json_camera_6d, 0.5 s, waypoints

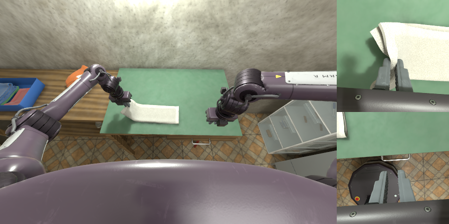R 214 47 602, 0 37 93, 100 1 0, 16. L -259 -44 790, 9 42 90, 99 0 -10, 8. Base. Head 0 60. Camera 759, 0 -50 -87
{"right": {"position": [0.214, 0.047, 0.602], "rotation": [0.007, -0.929, 0.370, 1.000, 0.006, -0.001], "gripper": 0.016}, "left": {"position": [-0.259, -0.044, 0.790], "rotation": [0.041, -0.906, 0.420, 0.995, -0.002, -0.102], "gripper": 0.008}, "base": [0.000, 0.000, 0.000], "head": [-0.001, 1.048]}

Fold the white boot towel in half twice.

{"right": {"position": [0.214, 0.047, 0.602], "rotation": [0.007, -0.929, 0.370, 1.000, 0.006, -0.001], "gripper": 0.016}, "left": {"position": [-0.248, -0.050, 0.778], "rotation": [0.041, -0.911, 0.410, 0.995, -0.001, -0.101], "gripper": 0.004}, "base": [0.000, 0.000, 0.000], "head": [0.000, 1.047]}
